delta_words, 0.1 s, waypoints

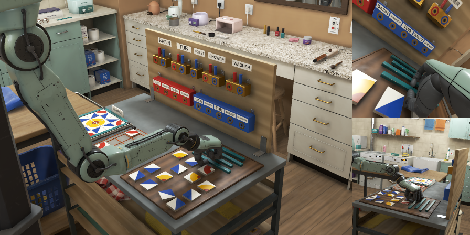R 98 884 1349, 17 98 14, 80 -22 55, 2, tips 23 40 129, 24 71 131, 8 52 78, -13 50 70. Base. Camera 893, -2 45 89, 100 4 0

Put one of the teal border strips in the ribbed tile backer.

R up 15 close 2t501511495i502489495m500501498r500501498 B500500501
